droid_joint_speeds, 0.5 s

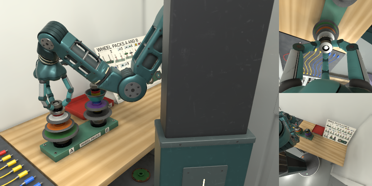R joints -96 25 110 -35 -107 -141, 98 430 186, 0 0 -100, -79 -61 0, 32, tips 0 -25 152, 23 13 152, -19 11 152. Torso joints 767. Base. Camera -628 198 541, 91 -6 -41, -7 -100 -1

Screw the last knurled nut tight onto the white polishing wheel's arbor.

[0.06, 0.10, 0.03, 0.03, -0.07, -0.14, 0.75, 0.000, -0.051, 0.022, 0.061, 0.035, 0.033, -0.057, 0.033, 0.033, 0.000, 0.000, 0.000, 0.000]
